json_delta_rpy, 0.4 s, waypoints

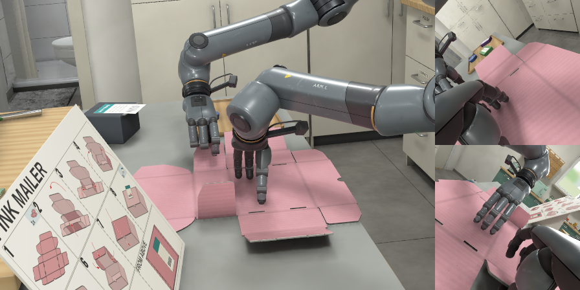R 570 -146 811, 0 21 -98, -1 98 21, 25, tips 17 18 108, 27 75 109, 6 44 75, -13 40 67. L 481 5 797, 2 -2 -100, 1 100 -2, 96, tips 17 9 122, 29 -107 123, 6 -107 125, -18 -106 121. Base. Camera 586 1177 1321, -2 -94 -35, -100 5 -7

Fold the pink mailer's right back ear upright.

{"right": {"position": {"x": 1.0, "y": 43.9, "z": 20.2}, "rotation": {"roll": -0.9, "pitch": 0.1, "yaw": -0.1}, "grip": 0.25, "thumb": {"thumb_x": -0.1, "thumb_y": 0.1, "thumb_z": -0.1}, "index": {"index_x": -0.2, "index_y": -0.5, "index_z": -0.2}, "middle": {"middle_x": 0.0, "middle_y": 0.0, "middle_z": -0.7}, "ring": {"ring_x": 0.0, "ring_y": 0.0, "ring_z": 0.1}}, "left": {"position": {"x": -1.6, "y": 2.8, "z": -16.2}, "rotation": {"roll": 1.9, "pitch": 1.0, "yaw": 0.2}, "thumb": {"thumb_x": 0.8, "thumb_y": -0.8, "thumb_z": 0.0}, "index": {"index_x": -0.5, "index_y": 0.9, "index_z": 0.1}, "middle": {"middle_x": 0.0, "middle_y": -1.6, "middle_z": 1.0}, "ring": {"ring_x": -0.2, "ring_y": -0.2, "ring_z": -0.1}}}
